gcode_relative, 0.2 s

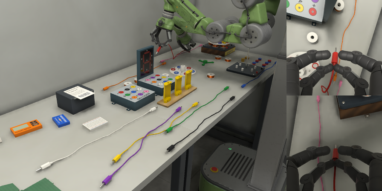R 550 -205 57, 1 -69 -73, -98 15 -16, 12, tips 18 -14 131, 18 14 130, -18 7 144, -18 -6 144. L 515 194 166, 17 18 -97, 97 14 19, 12, tips 18 14 131, 18 -14 130, -18 -8 144, -18 6 144. Base. Camera -281 1402 560, 54 -72 -43, -80 -60 0

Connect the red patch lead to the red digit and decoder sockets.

T1 G91 G1 X0.0 Y39.0 Z-0.1 A3.9 B-3.5 C2.3 S11.6
T2 G91 G1 X-30.2 Y33.0 Z16.0 A-1.2 B-4.4 C4.8 S12.0
